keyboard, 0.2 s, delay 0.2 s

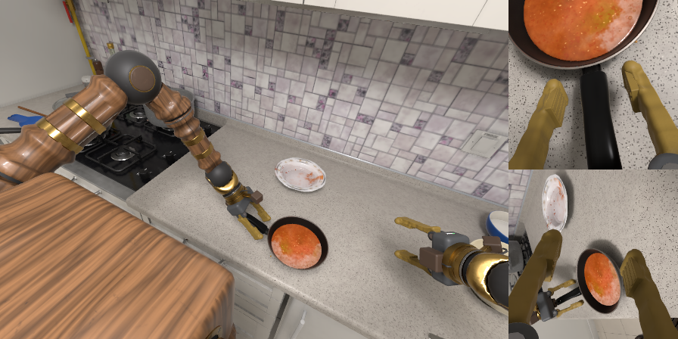R 370 428 300, -10 61 78, 8 79 -61, 60. L 63 577 428, 62 75 -24, -36 0 -93, 56. Camera 624, 5 64 77, 100 -7 0

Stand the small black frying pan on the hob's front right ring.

L> d1 s1 x53
